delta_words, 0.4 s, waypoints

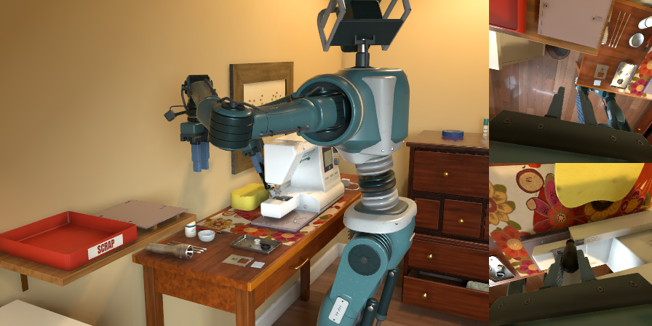R 57 434 1911, 33 94 -1, 41 -13 90, 25. L -120 284 1293, 0 100 0, 51 0 86, 23. Base. Camera 1382, 0 21 98, 100 2 0

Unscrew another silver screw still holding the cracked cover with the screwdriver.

R up 2 away 1 tipaway 2 cw 6 close 25 L away 1 B500500500
